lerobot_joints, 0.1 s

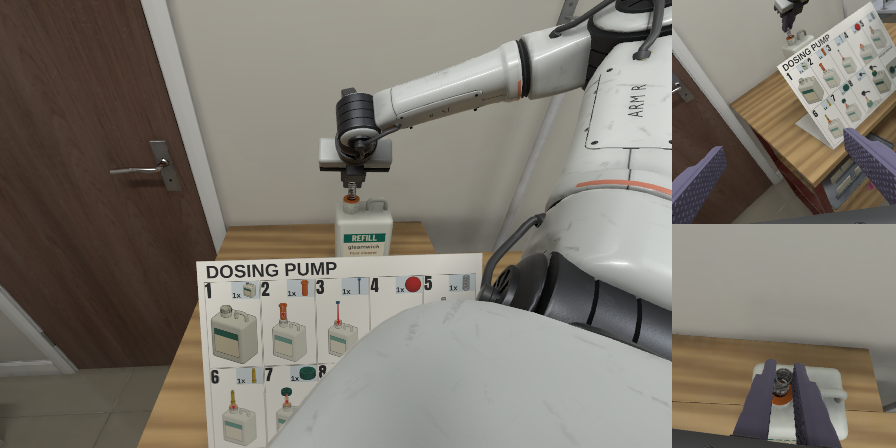R joints 9 117 -22 117 -117 64 95, 412 -617 243, 34 -59 -73, -87 -50 0, 18. L joints 43 38 -5 114 103 -93 141, 426 120 347, 12 -87 -48, -98 -3 -21, 128. Torso joints 374. Head -58 35. Camera 116 -75 560, 43 -69 -58, -85 -53 0
{"right_j1.pos": 9.2, "right_j2.pos": 117.3, "right_j3.pos": -22.3, "right_j4.pos": 116.7, "right_j5.pos": -117.0, "right_j6.pos": 64.3, "right_j7.pos": 95.0, "right_grip.pos": 14, "left_j1.pos": 43.0, "left_j2.pos": 37.6, "left_j3.pos": -5.4, "left_j4.pos": 113.9, "left_j5.pos": 103.3, "left_j6.pos": -93.1, "left_j7.pos": 140.7, "left_grip.pos": 100, "t1.pos": 373.8, "pan.pos": -58.0, "tilt.pos": 35.2}

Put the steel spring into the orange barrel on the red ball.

{"right_j1.pos": 7.9, "right_j2.pos": 116.1, "right_j3.pos": -23.0, "right_j4.pos": 116.9, "right_j5.pos": -119.4, "right_j6.pos": 63.9, "right_j7.pos": 96.9, "right_grip.pos": 11, "left_j1.pos": 43.0, "left_j2.pos": 37.6, "left_j3.pos": -5.4, "left_j4.pos": 113.9, "left_j5.pos": 103.3, "left_j6.pos": -93.1, "left_j7.pos": 140.7, "left_grip.pos": 100, "t1.pos": 374.1, "pan.pos": -57.9, "tilt.pos": 35.2}
